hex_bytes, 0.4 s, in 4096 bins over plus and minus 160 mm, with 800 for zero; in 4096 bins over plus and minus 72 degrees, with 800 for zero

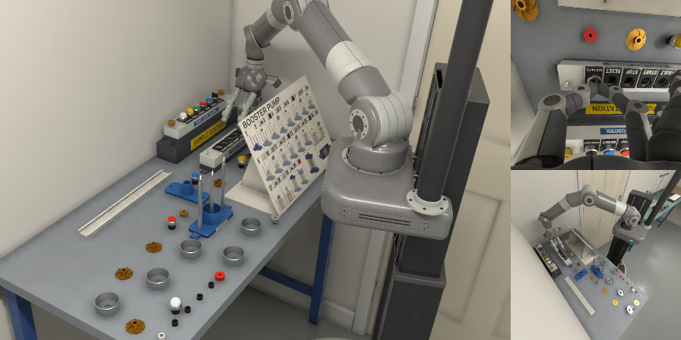R 30 943 1881, -5 100 -4, -49 -6 -87, 0, tips 0 -8 174, 30 117 162, 0 9 177, -30 117 162. Base. Camera 1903, 3 53 85, 100 -6 0

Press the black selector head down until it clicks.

7C078B7F7800800800FFF800800800800800800800800800800800800803800802
